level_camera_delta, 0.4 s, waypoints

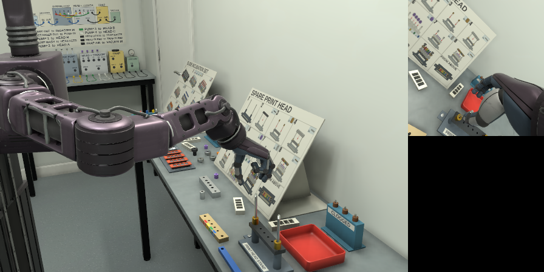R 100 392 828, 2 100 3, 94 -3 33, 41, tips 13 13 104, 20 66 106, 5 66 105, -8 34 55, -18 33 50. Base. Camera 559, -1 33 95, 100 3 0

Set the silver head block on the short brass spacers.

R448543651499499501501t500500500m500501500l500500500 B500500500
